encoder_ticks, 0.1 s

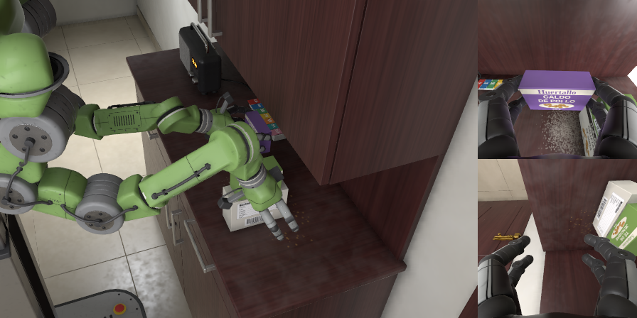R joints 21 -29 84 73 141 131 25, 507 -319 1105, 42 0 -91, 0 100 0, 84, tips 18 -50 146, 18 50 147, -18 50 146, -18 -50 147. L joints -37 -30 66 72 121 66 -66, 587 -12 1088, 91 0 -42, 0 -100 0, 94, tips 18 55 147, 18 -56 147, -18 -56 147, -18 55 147. Torso joints 802. Camera 132 -980 1942, 29 69 -67, 93 -37 3
2285,1723,3004,2873,3652,3542,2336,84,18,-50,146,18,50,147,-18,50,146,-18,-50,147,1629,1709,2804,2872,3429,2802,1302,94,18,55,147,18,-56,147,-18,-56,147,-18,55,147,802

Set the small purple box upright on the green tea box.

2285,1718,3014,2865,3655,3538,2339,84,18,-49,146,18,50,147,-18,50,146,-18,-50,147,1596,1712,2834,2905,3397,2888,1253,79,18,38,147,18,-29,147,-18,-30,147,-18,27,146,801
